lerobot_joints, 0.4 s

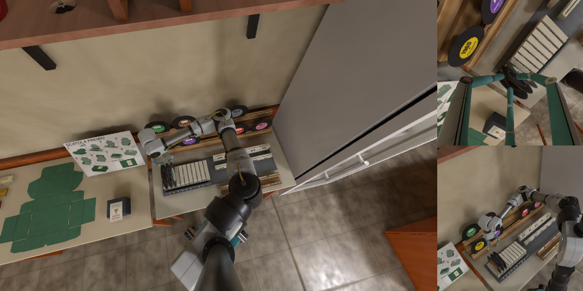R joints 70 40 -84 112 73 -90 -82, 524 -126 241, -1 0 -100, -89 46 1, 33, tips 0 -23 200, 20 12 200, -20 12 200. Torso joints 530. Base. Head -49 64. Camera 16 -54 1270, 28 -32 -90, -75 -66 0
{"j1.pos": 69.5, "j2.pos": 40.1, "j3.pos": -83.8, "j4.pos": 111.8, "j5.pos": 73.2, "j6.pos": -89.7, "j7.pos": -81.7, "grip.pos": 19, "thumb_x.pos": 0.0, "thumb_y.pos": -22.5, "thumb_z.pos": 199.7, "index_x.pos": 19.5, "index_y.pos": 11.8, "index_z.pos": 199.6, "middle_x.pos": -20.0, "middle_y.pos": 11.6, "middle_z.pos": 199.6, "t1.pos": 530.4, "forward.pos": 0.0, "left.pos": 0.0, "turn_left.pos": 0.0, "pan.pos": -48.7, "tilt.pos": 64.2}

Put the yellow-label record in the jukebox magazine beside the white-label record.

{"j1.pos": 69.5, "j2.pos": 38.9, "j3.pos": -80.9, "j4.pos": 104.0, "j5.pos": 73.7, "j6.pos": -90.1, "j7.pos": -67.9, "grip.pos": 19, "thumb_x.pos": 0.0, "thumb_y.pos": -22.3, "thumb_z.pos": 199.7, "index_x.pos": 19.3, "index_y.pos": 11.8, "index_z.pos": 199.7, "middle_x.pos": -20.2, "middle_y.pos": 12.1, "middle_z.pos": 199.8, "t1.pos": 530.4, "forward.pos": 0.2, "left.pos": 0.1, "turn_left.pos": 0.0, "pan.pos": -48.6, "tilt.pos": 64.2}
